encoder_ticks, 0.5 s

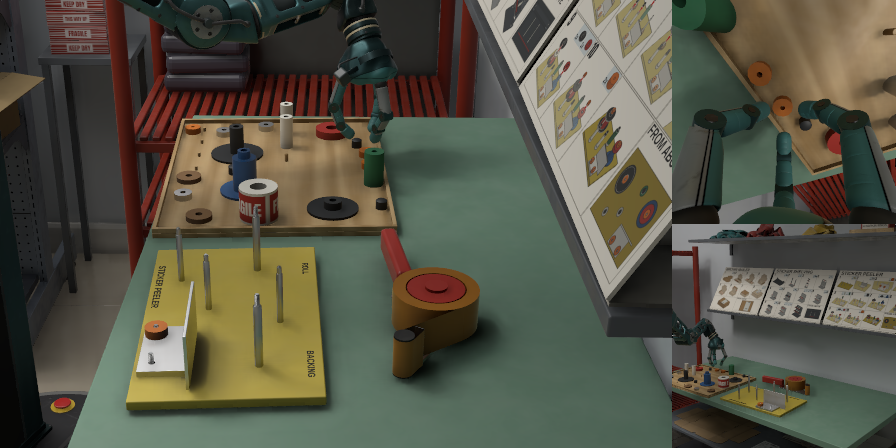R joints -50 48 53 -40 -96 -100, 487 372 56, 0 0 -100, -81 59 0, 36, tips 0 -26 152, 23 13 153, -23 13 152. Torso joints 636. Base. Camera 1036 -1183 688, -32 84 -44, 93 36 1
1481,2597,2654,1592,955,905,36,0,-26,152,23,13,153,-23,13,152,636,0,0,2048

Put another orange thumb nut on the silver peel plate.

1481,2595,2589,1595,1006,948,36,0,-26,152,23,13,153,-23,13,152,636,0,0,2048
